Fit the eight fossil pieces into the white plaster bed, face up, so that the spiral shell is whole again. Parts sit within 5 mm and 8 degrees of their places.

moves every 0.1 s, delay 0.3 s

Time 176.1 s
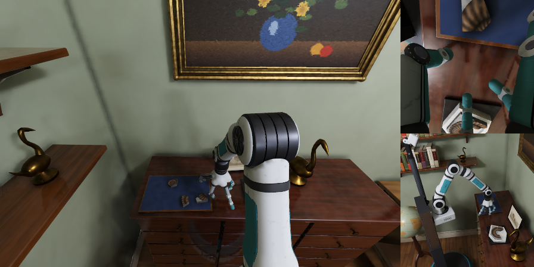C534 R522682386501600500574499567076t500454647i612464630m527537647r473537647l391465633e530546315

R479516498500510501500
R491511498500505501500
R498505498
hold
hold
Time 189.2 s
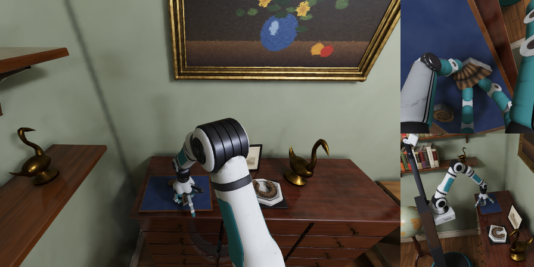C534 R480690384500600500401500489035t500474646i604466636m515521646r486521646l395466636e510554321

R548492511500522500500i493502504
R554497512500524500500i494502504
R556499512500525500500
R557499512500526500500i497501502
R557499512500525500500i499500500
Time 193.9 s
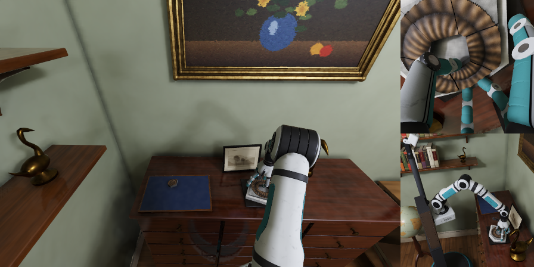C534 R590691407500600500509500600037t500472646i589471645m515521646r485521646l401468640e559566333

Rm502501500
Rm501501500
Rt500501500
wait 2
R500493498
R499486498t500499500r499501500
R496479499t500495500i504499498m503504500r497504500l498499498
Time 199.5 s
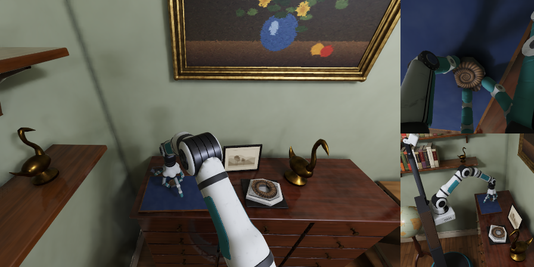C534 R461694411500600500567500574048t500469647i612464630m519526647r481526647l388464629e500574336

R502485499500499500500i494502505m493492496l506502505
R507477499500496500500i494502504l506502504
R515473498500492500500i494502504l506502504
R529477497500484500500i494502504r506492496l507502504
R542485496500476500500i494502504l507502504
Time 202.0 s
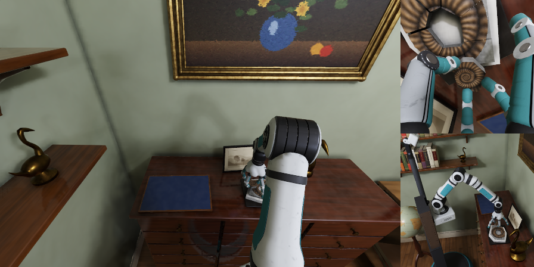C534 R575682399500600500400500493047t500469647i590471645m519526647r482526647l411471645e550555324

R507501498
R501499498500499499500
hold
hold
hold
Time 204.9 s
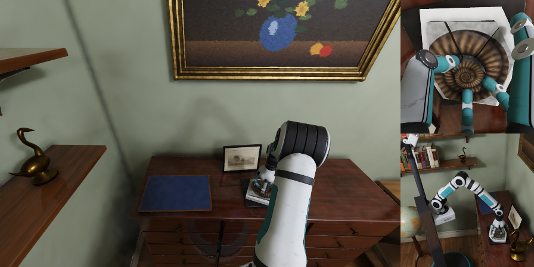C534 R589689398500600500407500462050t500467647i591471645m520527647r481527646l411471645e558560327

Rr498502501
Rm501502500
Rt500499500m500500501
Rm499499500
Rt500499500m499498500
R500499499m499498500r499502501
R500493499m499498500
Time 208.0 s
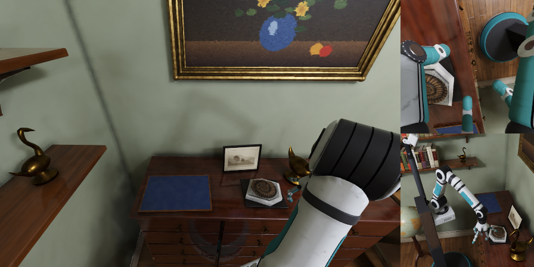C534 R614664357500600500407500462089t500447647i611464631m531542647r469543647l389464631e557542297

done
